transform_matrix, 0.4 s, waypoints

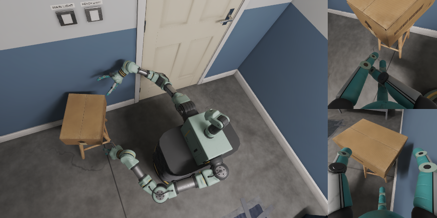R 485 -633 701, 81 17 -56, -8 -91 -41, 142, tips 0 -82 147, 71 41 146, -71 41 146. L 605 -209 615, 43 -59 -69, -68 -71 18, 30, tips 0 -34 130, 13 -12 155, -15 -8 155. Camera 563 160 1931, -30 -35 -89, -91 39 15
right matrix: 0.576 -0.085 0.813 0.485 -0.377 -0.910 0.172 -0.633 0.725 -0.406 -0.556 0.701; gripper: 0.142; thumb: 0.000 -0.082 0.147; index: 0.071 0.041 0.146; middle: -0.071 0.041 0.146
left matrix: 0.591 -0.684 0.428 0.605 -0.391 -0.707 -0.589 -0.209 0.706 0.180 -0.685 0.615; gripper: 0.030; thumb: 0.000 -0.034 0.130; index: 0.013 -0.012 0.155; middle: -0.015 -0.008 0.155

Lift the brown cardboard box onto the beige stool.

right matrix: 0.578 -0.085 0.812 0.484 -0.378 -0.909 0.174 -0.634 0.723 -0.407 -0.558 0.702; thumb: 0.000 -0.082 0.146; index: 0.071 0.041 0.147; middle: -0.071 0.040 0.147
left matrix: 0.591 -0.684 0.427 0.605 -0.392 -0.706 -0.590 -0.210 0.705 0.181 -0.685 0.616
